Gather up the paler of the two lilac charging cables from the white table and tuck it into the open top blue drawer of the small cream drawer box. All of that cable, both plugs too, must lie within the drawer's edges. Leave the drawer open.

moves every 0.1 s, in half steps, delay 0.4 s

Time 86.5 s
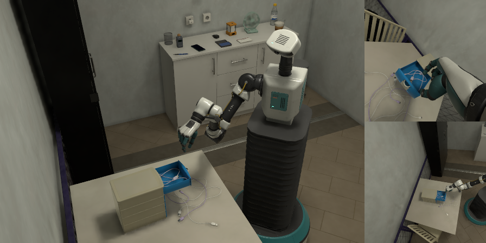C535 R492775589480596481434472431026t506517624i521571623m506545564r490542557l478541552e534803653

R503496503i500502501
hold
Ri500502501
Ri500502500
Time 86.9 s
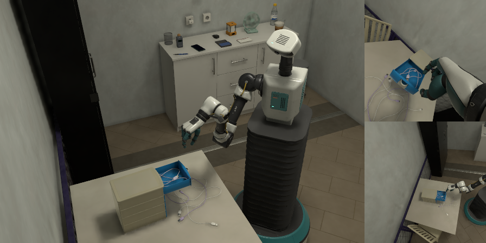C535 R494773592475595480423468444027t506517624i521573624m506545564r490542557l478541552e543805645

Ri500502500
hold
hold
hold
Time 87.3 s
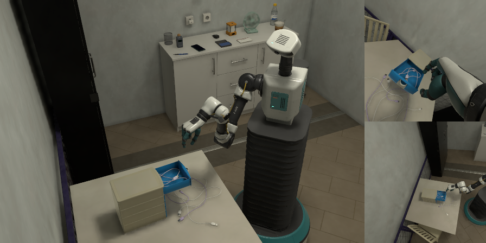C535 R494772592474595480422467447028t506517624i521576625m506545564r490542557l478541552e544805645

hold
hold
hold
hold
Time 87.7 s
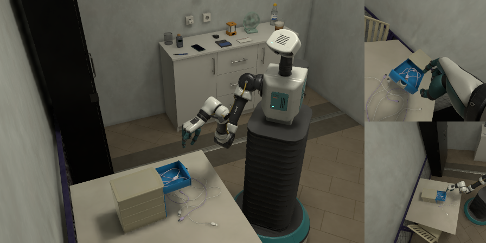C535 R494772592474595481422467446029t506517624i521577625m506545564r490542557l478541552e544805645

done
